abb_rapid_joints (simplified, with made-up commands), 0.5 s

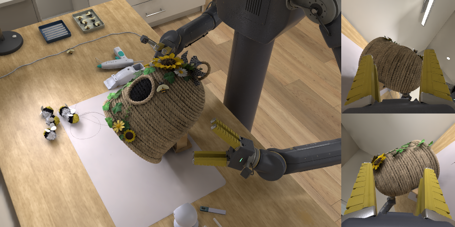R joints -36 8 1 129 -63 31 -50, 354 -166 199, 84 47 27, 37 -15 -92, 110. L joints -7 43 -27 111 -5 36 -82, 463 185 197, 60 -72 34, -39 10 91, 110. Camera 999 628 1089, -45 -49 -75, -74 68 0
T_ROB_R: MoveAbsJ [-35.7,8.4,0.6,129.4,-62.7,31.2,-50.3], v10, fine, tool0;
T_ROB_R: g_MoveTo 110.1;
T_ROB_L: MoveAbsJ [-6.7,43.2,-27.4,110.9,-5.3,36.4,-81.7], v10, fine, tool0;
T_ROB_L: g_MoveTo 110.1;

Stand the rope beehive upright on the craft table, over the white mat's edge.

T_ROB_R: MoveAbsJ [-28.0,9.2,-2.7,124.4,-64.1,27.1,-46.6], v150, fine, tool0;
T_ROB_L: MoveAbsJ [0.5,38.8,-32.7,106.5,-5.3,33.1,-81.3], v150, fine, tool0;
